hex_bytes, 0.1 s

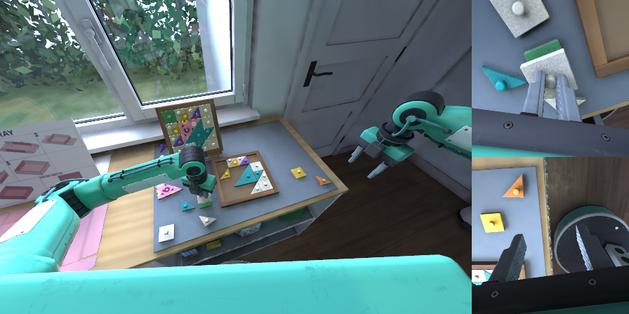R 415 409 316, 0 100 -1, 43 -1 -90, 60. L -128 565 298, 0 100 0, 96 0 -28, 13. Base. Head -2 49. Camera 1402, 0 75 66, 100 0 0

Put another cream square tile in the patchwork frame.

80080080080080080073C89C8FA81380B7F7811EC8800800800800800
